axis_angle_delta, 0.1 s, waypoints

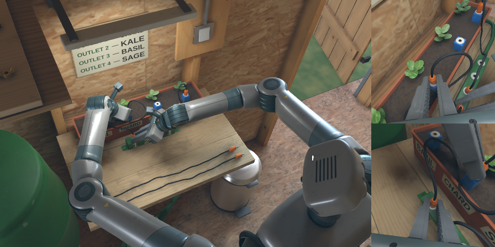R 761 104 57, 48 43 -76, 66 -75 0, 14. L 839 97 130, 32 -53 -79, -85 -52 0, 14. Base. Camera -40 521 1314, 47 -39 -79, -57 -82 7

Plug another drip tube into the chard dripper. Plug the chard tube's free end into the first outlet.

right position: -2.5 -1.9 3.0; rotation: 0.27 -0.36 -0.89 0.2; gripper: 3.0
left position: -1.9 2.5 3.0; rotation: 0.19 -0.81 0.56 0.2; gripper: 3.0
base: 0.0 0.0 0.0
